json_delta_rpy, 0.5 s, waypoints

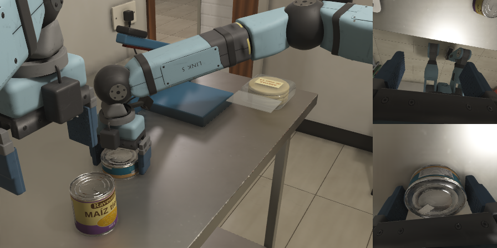R 718 -82 19, 0 0 -100, -97 -24 0, 94. L 547 221 266, 0 0 -100, 0 -100 0, 94. Camera 215 469 521, 46 -74 -49, -85 -53 0

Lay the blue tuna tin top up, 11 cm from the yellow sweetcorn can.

{"right": {"position": {"x": -0.3, "y": 0.3, "z": -0.4}, "rotation": {"roll": 0.0, "pitch": -0.1, "yaw": 0.0}, "grip": 0.76}, "left": {"position": {"x": -0.1, "y": 0.1, "z": 0.0}}}
